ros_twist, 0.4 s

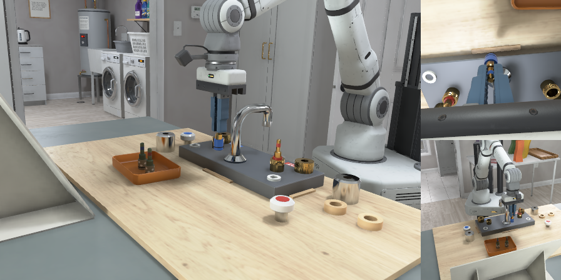R 567 252 930, -1 0 -100, 41 -91 -1, 8. Camera 765 1055 1117, -21 -94 -26, -98 21 3

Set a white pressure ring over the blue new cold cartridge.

twist: {linear: {x: -0.044, y: -0.229, z: 0.044}, angular: {x: 0.00, y: 0.00, z: 0.00}}
gripper: {position: 0.000}
